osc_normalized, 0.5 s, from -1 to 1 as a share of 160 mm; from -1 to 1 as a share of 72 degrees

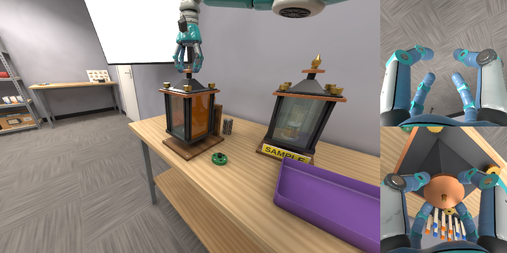R 585 -307 1076, 0 0 -100, 100 4 0, 53, tips 0 -33 123, 34 0 123, 0 34 123, -33 0 123. L 272 332 1095, 0 2 -100, -90 -44 -1, 41, tips 0 27 123, 27 0 123, 0 -27 123, -27 0 123. Base. Head -31 24. Camera 155 -48 1075, 78 -48 -41, -52 -85 0

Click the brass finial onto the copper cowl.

[0.005, 0.000, 0.024, 0.000, 0.000, 0.000, -0.10, 0.000, -0.048, 0.000, 0.045, 0.000, 0.000, 0.000, 0.044, 0.000, -0.053, 0.000, 0.000, 0.000, 0.000, 0.000, 0.000, 0.000, 0.000, 0.35, 0.000, 0.000, 0.000, 0.000, 0.000, 0.000, 0.000, 0.000, 0.000, 0.000, 0.000, 0.000, 0.000, 0.000, 0.000, 0.000, 0.000]
